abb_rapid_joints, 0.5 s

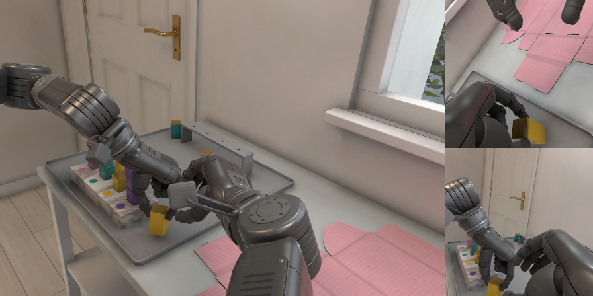R joints 57 78 -54 114 147 -38 -40, 431 -185 158, -9 71 -70, 66 57 50, 36, tips 15 21 124, 21 72 125, 4 72 125, -12 73 122, -28 75 109. L joints 85 16 -83 110 46 -79 62, 458 -72 58, 0 1 -100, -85 52 0, 9, tips 12 -29 124, 24 -62 126, 7 -44 65, -9 -41 58, -21 -40 52. Torso joints 184. Base. Camera 149 -551 472, 62 65 -44, 74 -68 5
T_ROB_R: MoveAbsJ [57.1,77.8,-53.9,114.4,147.4,-38.2,-40.3], vmax, fine, tool0;
T_ROB_R: g_MoveTo 36.5;
T_ROB_R: Set_thumb [15.0,20.9,124.5];
T_ROB_R: Set_index [21.0,72.4,125.4];
T_ROB_R: Set_middle [4.1,72.3,125.4];
T_ROB_R: Set_ring [-12.4,73.0,121.7];
T_ROB_R: Set_little [-27.6,74.8,109.4];
T_ROB_L: MoveAbsJ [85.2,16.4,-83.3,110.2,45.5,-79.2,62.0], vmax, fine, tool0;
T_ROB_L: g_MoveTo 9.3;
T_ROB_L: Set_thumb [11.7,-28.6,123.6];
T_ROB_L: Set_index [24.4,-62.1,125.6];
T_ROB_L: Set_middle [6.8,-43.7,65.2];
T_ROB_L: Set_ring [-9.4,-40.9,57.8];
T_ROB_L: Set_little [-21.1,-40.0,52.3];
Set_torso [184.5];
Set_base [0.0,0.0,0.0];

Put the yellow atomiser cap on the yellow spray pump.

T_ROB_R: MoveAbsJ [57.2,77.8,-53.8,114.5,147.3,-38.2,-40.2], vmax, fine, tool0;
T_ROB_R: g_MoveTo 36.6;
T_ROB_R: Set_thumb [15.1,20.5,124.5];
T_ROB_R: Set_index [20.9,71.9,125.7];
T_ROB_R: Set_ring [-12.5,72.9,121.8];
T_ROB_R: Set_little [-27.5,75.1,109.4];
T_ROB_L: MoveAbsJ [94.3,17.6,-75.0,114.2,54.8,-94.3,71.6], vmax, fine, tool0;
T_ROB_L: g_MoveTo 0.0;
T_ROB_L: Set_thumb [24.0,-53.1,114.9];
T_ROB_L: Set_index [20.1,-35.7,113.5];
T_ROB_L: Set_middle [6.8,-44.7,63.2];
T_ROB_L: Set_ring [-10.4,-41.9,55.8];
T_ROB_L: Set_little [-21.3,-41.7,50.6];
